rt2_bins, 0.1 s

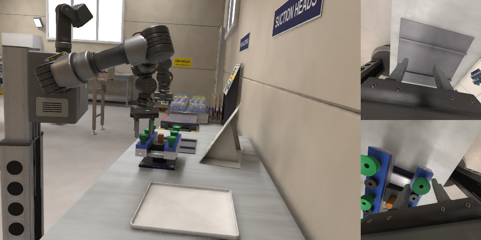R 397 -123 151, 0 0 -100, -92 -38 0, 52. L 529 390 166, 0 0 -100, 97 -25 0, 61. Base. Camera 328 -1397 450, 17 97 -18, 98 -16 7

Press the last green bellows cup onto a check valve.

0 130 120 137 128 128 128 134 128 128 128 128 128 128 114 128 128 128
